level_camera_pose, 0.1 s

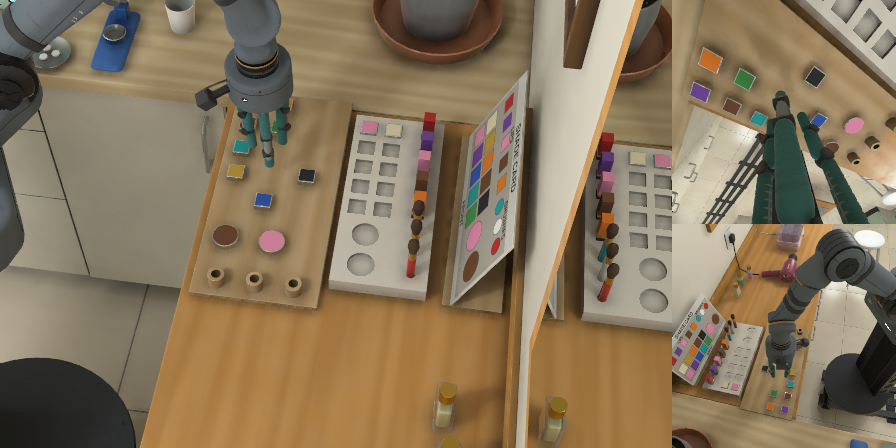R -95 1415 1155, 4 100 2, 92 -2 -40, 42. Base. Camera 1477, 1 82 58, 100 -1 0
R476854539504600502592498460042 B500500500

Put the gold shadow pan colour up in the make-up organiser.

R467854535501600501592499461042
